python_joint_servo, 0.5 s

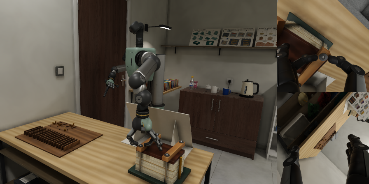R joints 113 128 -138 142 -48 13 3, 279 -221 201, 34 76 -56, -31 65 69, 126, tips 0 -76 145, 23 74 147, 0 74 147, -23 74 147. L joints 98 78 -130 34 -72 28 -151, 310 816 157, 0 -1 -100, 93 -37 0, 24, tips 0 22 129, 23 -90 139, 0 -20 131, -23 -94 136. Torso joints 815. Base. Camera 611 1604 592, -33 -92 -21, -94 33 4
right.servo_j([1.979, 2.230, -2.414, 2.476, -0.836, 0.230, 0.047])
right.gripper.move(0.126)
right.move_thumb(0.000, -0.076, 0.145)
right.move_index(0.023, 0.074, 0.147)
right.move_middle(0.000, 0.074, 0.147)
right.move_ring(-0.023, 0.074, 0.147)
left.servo_j([1.712, 1.353, -2.277, 0.602, -1.260, 0.488, -2.635])
left.gripper.move(0.024)
left.move_thumb(0.000, 0.022, 0.129)
left.move_index(0.023, -0.090, 0.139)
left.move_middle(0.000, -0.020, 0.131)
left.move_ring(-0.023, -0.094, 0.136)
torso.move(0.815)
base.move(0.000, 0.000, 0.000)

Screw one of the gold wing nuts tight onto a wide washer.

right.servo_j([1.978, 2.231, -2.413, 2.476, -0.837, 0.231, 0.046])
right.move_index(0.023, 0.074, 0.146)
left.servo_j([1.829, 1.362, -2.272, 0.580, -1.369, 0.410, -2.708])
left.move_index(0.023, -0.102, 0.130)
left.move_ring(-0.023, -0.102, 0.130)
